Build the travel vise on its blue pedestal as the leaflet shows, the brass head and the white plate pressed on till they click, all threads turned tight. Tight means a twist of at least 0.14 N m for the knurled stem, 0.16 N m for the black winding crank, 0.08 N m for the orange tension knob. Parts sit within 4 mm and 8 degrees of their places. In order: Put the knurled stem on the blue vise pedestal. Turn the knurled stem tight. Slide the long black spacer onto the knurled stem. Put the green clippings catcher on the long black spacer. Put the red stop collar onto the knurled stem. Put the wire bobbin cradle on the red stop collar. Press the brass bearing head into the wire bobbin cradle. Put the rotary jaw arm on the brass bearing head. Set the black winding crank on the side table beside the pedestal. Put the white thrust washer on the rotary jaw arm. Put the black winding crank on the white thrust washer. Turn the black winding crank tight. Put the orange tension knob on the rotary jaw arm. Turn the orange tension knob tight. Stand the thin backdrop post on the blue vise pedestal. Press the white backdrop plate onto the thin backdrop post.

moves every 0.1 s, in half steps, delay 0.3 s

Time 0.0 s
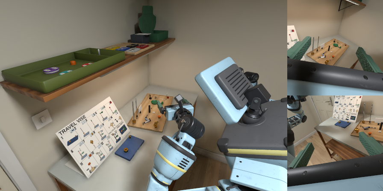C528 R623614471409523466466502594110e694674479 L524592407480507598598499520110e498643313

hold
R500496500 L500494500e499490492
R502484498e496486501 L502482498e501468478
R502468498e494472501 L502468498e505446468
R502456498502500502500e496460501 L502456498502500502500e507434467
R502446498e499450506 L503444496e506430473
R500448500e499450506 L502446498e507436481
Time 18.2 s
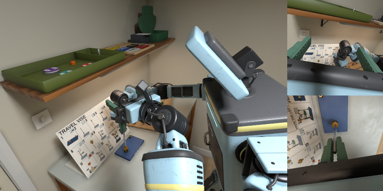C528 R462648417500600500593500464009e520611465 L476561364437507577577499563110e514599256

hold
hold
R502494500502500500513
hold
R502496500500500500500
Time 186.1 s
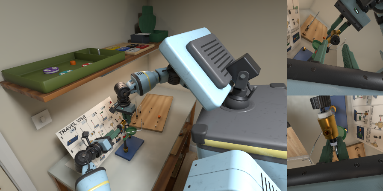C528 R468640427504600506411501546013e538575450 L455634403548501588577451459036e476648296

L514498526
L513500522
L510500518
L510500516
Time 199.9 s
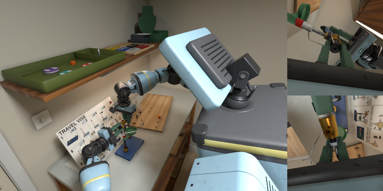C528 R468640427504600506411501546013e538575450 L460633412549500587492400505024e473643298

L500496500546500575500
L500496500546500575500
L500496500546500575500
L500496500546500575500
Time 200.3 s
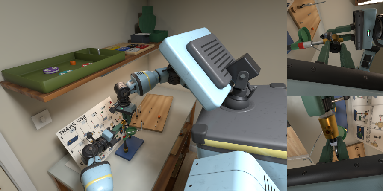C528 R468640427505600506411501546013e538575450 L459634412548501588549416475024e475647300

L500496500544502575500
L500496500544502575500
L500496500544500575500
L500498500544500575500
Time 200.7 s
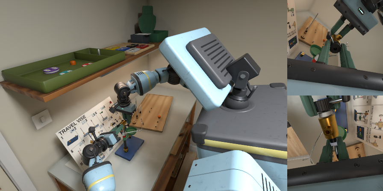C528 R468640427504600506412501547013e538575450 L459634412548501588584469455024e478650302

L500498500543500577500
L500498500543500577500
L500498500543500577500
L500498500543498577500
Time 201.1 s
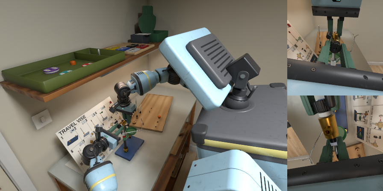C528 R468640427504600506411501546013e538575450 L459633412548500588583534455024e480652305

L500498500544498575500
L500498500544498575500
L500498500541498568500
L500496500531498553500
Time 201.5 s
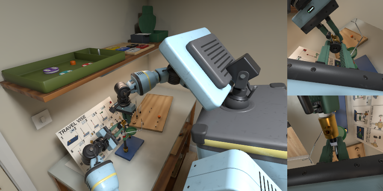C528 R468640427504600506411501546013e538575450 L460633412548501588546585474024e482654307

L500496500520500531500
L500496500510500512500
hold
L500496500504498499500
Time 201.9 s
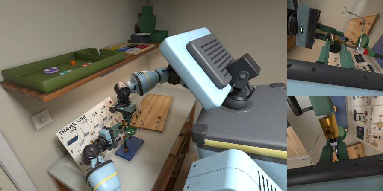C528 R468640427504600506411501546013e538575450 L460633412548501588502600498024e483654308

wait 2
L500496500502500498512
hold
L500500500
hold
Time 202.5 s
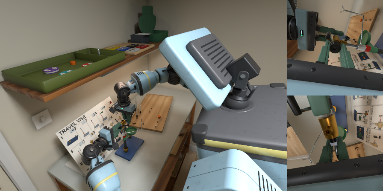C528 R468640427504600506411501546013e538575450 L460633412548501588499600500024e483654308

L497502493501498496500
L492500483495498491500
L488500474487500478500
L486500472481502463500
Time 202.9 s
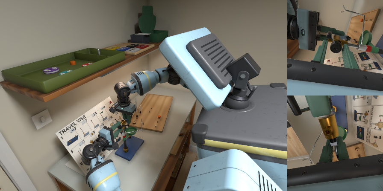C528 R468640427504600506411501546013e538575450 L459633412548499588500600501036e484655308

L489500478470500443500
L494500489457500423500
L501500496450502410500e491494491
L500500500449500404500
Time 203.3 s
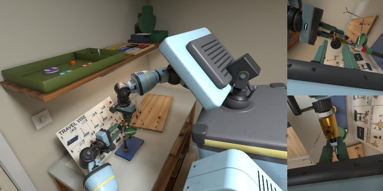C528 R468640427504600506411501546013e538575450 L456633407548499588522597489036e482654303

L500500500449500404500
L500498498449500406500
L502500498447500405500
L502500500447500404500
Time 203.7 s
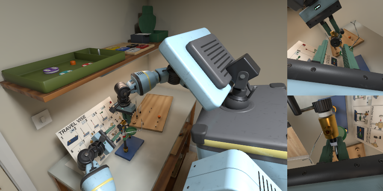C528 R468640427504600505411501546013e538575450 L456633406548500588576551459036e480652301

L500498500449500404500
L500500500449500404500
L500500498447500404500
L500500498447502404500
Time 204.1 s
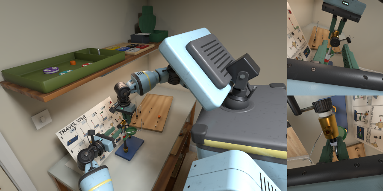C528 R468640427504600506411501546013e538575450 L456633406548500588584471454036e477649298

L500500500449502406500
L500500500449500406500
L500498498447500405500
L502500498447500404500
